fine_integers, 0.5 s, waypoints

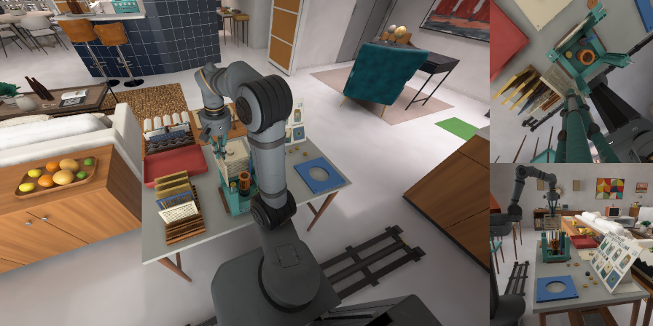R 517 41 344, 0 1 -100, 3 -100 -1, 11. Base. Camera 13 139 853, 62 -25 -74, -37 -93 0
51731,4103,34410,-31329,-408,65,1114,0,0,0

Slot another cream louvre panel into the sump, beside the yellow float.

52008,3506,22908,-31377,127,-47,23,1,11,0
